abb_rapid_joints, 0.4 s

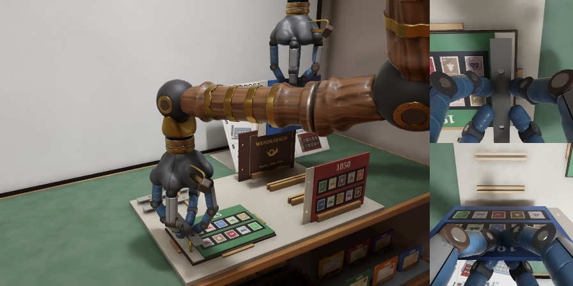R joints 48 60 -90 105 61 -97 10, 645 -192 316, 0 -1 -100, 71 71 0, 4, tips 0 -11 177, 11 -1 177, -1 12 177, -12 1 178. L joints -80 33 108 97 -30 -86 -75, 532 196 62, 0 -1 -100, -69 72 -1, 31, tips 0 26 178, 25 -1 178, 1 -25 178, -25 1 177. Torso joints 555. Base. Camera -116 474 506, 82 -45 -34, -49 -87 -2
T_ROB_R: MoveAbsJ [48.3,60.4,-90.3,104.5,60.5,-96.9,9.6], vmax, fine, tool0;
T_ROB_R: g_MoveTo 3.9;
T_ROB_R: Set_thumb [0.0,-11.2,177.5];
T_ROB_R: Set_index [10.9,-0.7,176.8];
T_ROB_R: Set_middle [-1.3,12.3,177.3];
T_ROB_R: Set_ring [-12.4,1.2,177.6];
T_ROB_L: MoveAbsJ [-80.0,32.6,108.1,96.9,-30.2,-86.4,-75.0], vmax, fine, tool0;
T_ROB_L: g_MoveTo 31.1;
T_ROB_L: Set_thumb [0.0,25.5,177.6];
T_ROB_L: Set_index [25.3,-0.6,177.7];
T_ROB_L: Set_middle [0.5,-25.1,177.7];
T_ROB_L: Set_ring [-25.4,0.7,177.3];
Set_torso [554.9];
Set_base [0.0,0.0,0.0];

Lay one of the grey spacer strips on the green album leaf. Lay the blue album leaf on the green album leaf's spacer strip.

T_ROB_R: g_MoveTo 0.0;
T_ROB_R: Set_thumb [-1.0,16.8,156.5];
T_ROB_R: Set_index [-25.1,5.3,146.8];
T_ROB_R: Set_middle [2.6,-26.7,145.3];
T_ROB_R: Set_ring [27.6,-6.7,143.5];
T_ROB_L: MoveAbsJ [-79.3,32.1,108.2,96.4,-29.5,-86.1,-75.3], vmax, fine, tool0;
T_ROB_L: g_MoveTo 16.2;
T_ROB_L: Set_thumb [0.0,19.0,174.5];
T_ROB_L: Set_index [14.2,5.2,172.5];
T_ROB_L: Set_middle [-4.2,-15.1,172.7];
T_ROB_L: Set_ring [-16.1,-4.1,173.0];
Set_base [0.0,-0.2,0.0];
